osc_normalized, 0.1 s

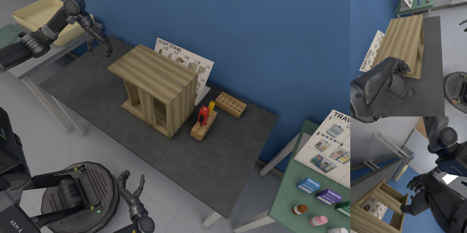R 392 -356 169, 73 68 -9, -68 73 -9, 52, tips 15 13 125, 21 80 125, 4 81 125, -12 81 121, -27 83 109. L 529 185 412, -34 -4 -94, -77 59 25, 52, tips 15 -14 124, 21 -80 125, 4 -81 125, -13 -81 122, -27 -83 109. Base. Camera 375 -688 1050, 32 46 -83, 82 -57 0

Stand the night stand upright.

[0.043, 0.029, 0.001, 0.001, 0.000, -0.022, -0.09, 0.000, 0.000, 0.000, 0.000, 0.000, 0.000, 0.000, 0.000, 0.000, 0.000, 0.000, 0.000, 0.000, 0.000, 0.000, -0.007, -0.015, 0.002, 0.074, -0.022, -0.094, -0.09, 0.000, 0.000, 0.000, 0.000, 0.000, 0.000, 0.000, 0.000, 0.000, 0.000, 0.000, 0.000, 0.000, 0.000, 0.000, 0.000, 0.000, 0.000]
